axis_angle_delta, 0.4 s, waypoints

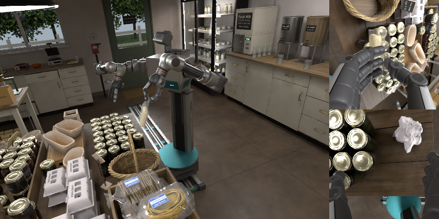R 508 -224 248, 40 -14 -90, -54 -83 -11, 126, tips 0 -80 143, 23 78 145, 0 78 145, -23 78 145. L 664 269 398, 52 -28 -81, 55 -61 57, 0, tips 0 8 145, 23 -8 146, 0 -8 146, -23 -9 146. Base. Camera 1441 957 830, -72 -54 -44, -57 82 -8

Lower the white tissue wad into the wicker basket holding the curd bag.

right position: -4.0 -8.9 -8.5; rotation: -0.67 -0.69 0.28 23.8; thumb: 0.0 -0.1 -0.1; index: 0.0 0.0 0.0; middle: 0.0 0.0 0.0; ring: 0.0 0.0 0.0
left position: 7.8 13.9 -1.0; rotation: -0.25 0.02 0.97 7.8; gripper: 0.0; thumb: 0.0 -1.1 -0.6; index: 0.0 0.7 -0.3; middle: 0.0 0.6 -0.2; ring: 0.0 0.6 -0.2
